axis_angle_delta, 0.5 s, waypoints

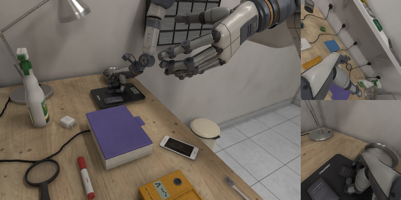R 420 -409 917, 50 14 -85, 26 -97 -1, 27, tips 16 18 106, 16 76 108, 6 44 73, -10 41 63, -21 39 58. L 459 71 1285, 58 -77 -27, -65 -63 42, 96, tips 15 12 123, 21 -106 124, 4 -106 125, -13 -107 122, -28 -104 102. Camera 673 358 1365, -44 -73 -52, -87 48 7

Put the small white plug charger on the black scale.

right position: 0.9 0.3 1.4; rotation: 0.13 -0.67 0.73 2.7; gripper: 3.0; thumb: 0.0 -0.2 0.1; index: 0.0 0.2 0.0; middle: 0.0 0.0 0.0; ring: 0.0 0.0 0.3; little: 0.0 0.0 0.1
left position: 0.0 0.0 0.0
